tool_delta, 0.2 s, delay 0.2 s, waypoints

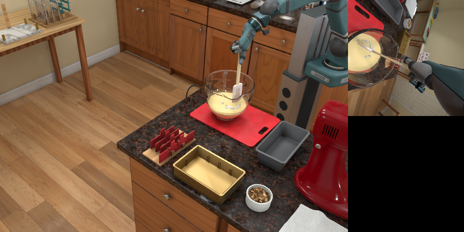R 232 680 1368, -75 61 27, -17 22 -96, 0, tips 66 95 79, 23 46 58, 5 45 53. Base. Camera 1915, 1 60 80, 100 -1 0

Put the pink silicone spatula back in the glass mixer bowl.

R524504530500496499500t499500500i500502497m500503499 B500500500
